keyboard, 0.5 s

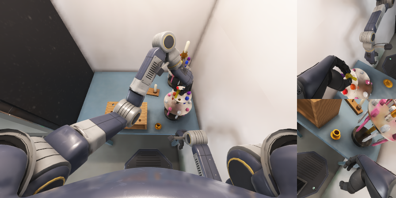R 189 722 112, -1 91 -42, 0 42 91, 41, tips 15 19 124, 24 75 126, 7 74 125, -10 40 66, -22 39 60. L 149 437 311, 0 100 0, -90 0 44, 13, tips 15 -31 124, 24 -59 126, 7 -60 125, -10 -43 56, -22 -42 51. Base. Head 0 59. Camera 785, 0 86 52, 100 0 0

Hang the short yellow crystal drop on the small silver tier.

L> d21 f4 w1 e3 x13
